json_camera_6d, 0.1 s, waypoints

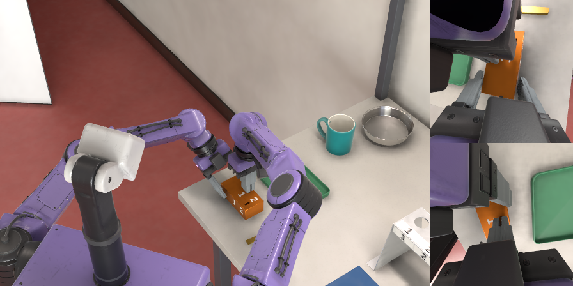R 88 112 1901, 3 72 70, 84 -39 37, 4. L 49 112 1942, 54 76 37, -78 61 -12, 65. Camera 1472, -3 -72 -70
{"right": {"position": [0.088, 0.112, 1.901], "rotation": [-0.539, -0.577, 0.614, 0.842, -0.394, 0.368], "gripper": 0.004}, "left": {"position": [0.049, 0.112, 1.942], "rotation": [0.318, 0.221, -0.922, -0.781, 0.612, -0.123], "gripper": 0.065}}

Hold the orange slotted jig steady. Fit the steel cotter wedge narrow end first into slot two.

{"right": {"position": [0.087, 0.087, 1.877], "rotation": [-0.538, -0.576, 0.616, 0.843, -0.388, 0.373], "gripper": 0.000}, "left": {"position": [0.048, 0.114, 1.943], "rotation": [0.307, 0.228, -0.924, -0.785, 0.610, -0.110], "gripper": 0.056}}
